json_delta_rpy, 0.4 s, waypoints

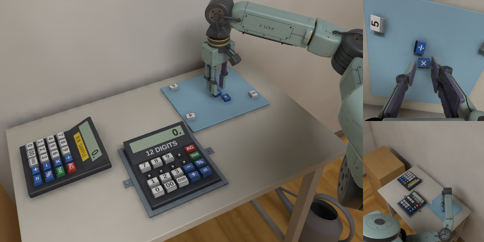R 769 45 867, 0 0 -100, -23 97 0, 31. Base. Camera -9 459 1510, 70 -26 -67, -38 -92 -4

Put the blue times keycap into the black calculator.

{"arm": {"position": {"x": -0.1, "y": 1.4, "z": -14.4}, "rotation": {"roll": 0.0, "pitch": 0.0, "yaw": -1.0}}, "base": {"forward": 0.0, "left": 0.1, "turn_left": 0.0}}
